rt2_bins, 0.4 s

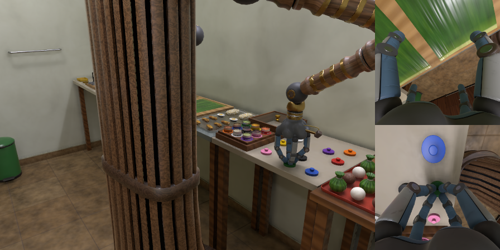R 416 -268 28, 0 0 -100, -57 82 0, 16, tips 0 -18 179, 17 0 179, 0 17 179, -17 0 179. L 616 736 164, 0 0 -100, 0 -100 0, 195, tips 0 110 179, 110 0 179, 0 -110 179, -110 0 179. Base. Camera -667 -752 581, 67 67 -34, 70 -71 -2

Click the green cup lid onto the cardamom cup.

0 128 128 128 128 128 128 255 128 133 125 119 128 122 128 119 122 137 128 122 128 128 128 128 128 128 0 128 128 128 128 128 128 128 128 128 128 128 128 128 128 128
